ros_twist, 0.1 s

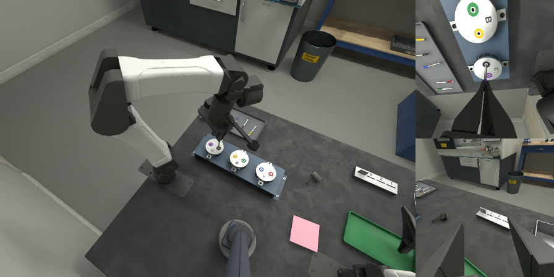R 283 -368 128, 80 53 -27, 58 -81 14, 75. L 220 179 116, 10 25 -96, -92 39 1, 4. Camera -99 36 633, 48 28 -83, 51 -86 0

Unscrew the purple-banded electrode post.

right_twist: {linear: {x: 0.000, y: 0.000, z: 0.000}, angular: {x: 0.00, y: 0.00, z: 0.00}}
right_gripper: {position: 0.075}
left_twist: {linear: {x: 0.000, y: 0.000, z: 0.000}, angular: {x: 0.00, y: -0.01, z: 0.04}}
left_gripper: {position: 0.019}
